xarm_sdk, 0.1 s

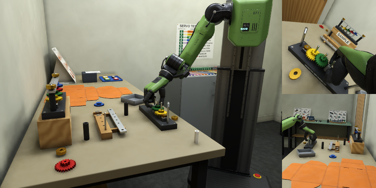R 502 -375 37, 5 -6 -100, 78 -63 8, 9, tips 17 30 107, 18 64 108, 7 44 72, -10 41 64. Base. Camera 1311 -136 312, -91 -33 -24, -34 94 0
arm.set_servo_cartesian([502.1, -375.0, 37.2, 175.6, 0.7, 51.0])
arm.set_gripper_position(82)
arm.move_thumb(17.5, 29.8, 106.6)
arm.move_index(17.6, 64.1, 107.6)
arm.move_middle(6.6, 43.9, 72.1)
arm.move_ring(-9.9, 40.9, 63.8)
base.move(0.0, 0.0, 0.0)

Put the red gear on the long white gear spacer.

arm.set_servo_cartesian([502.2, -375.1, 38.2, 175.5, 0.8, 50.9])
arm.set_gripper_position(93)
arm.move_thumb(17.4, 27.9, 106.6)
arm.move_index(17.5, 66.1, 107.6)
arm.move_middle(6.6, 43.7, 73.3)
arm.move_ring(-9.9, 40.7, 65.2)
